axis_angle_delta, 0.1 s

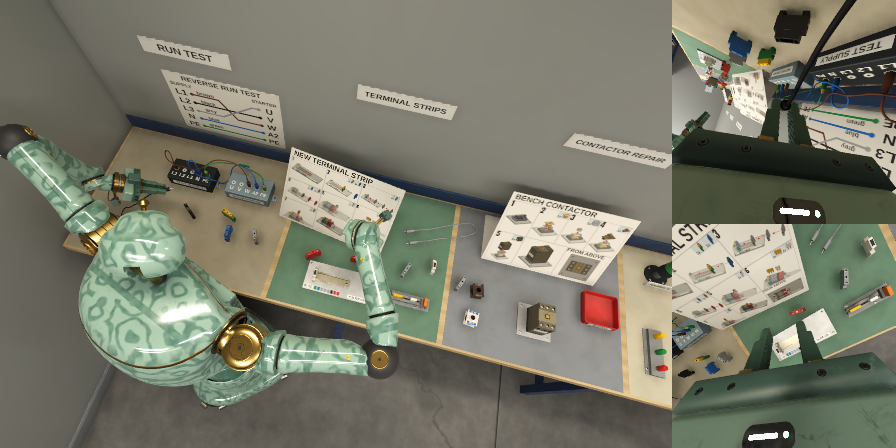R 490 -292 313, 36 13 -93, 3 -99 -13, 34. L 285 405 169, 60 -60 -52, 66 75 -10, 12. Base. Camera 44 -457 1415, 36 21 -91, 58 -82 4

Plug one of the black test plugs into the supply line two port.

right position: -0.1 0.0 0.0
left position: 1.7 0.9 0.6; rotation: -0.43 0.18 0.88 18.1; gripper: 0.0
base: 0.0 0.0 0.0
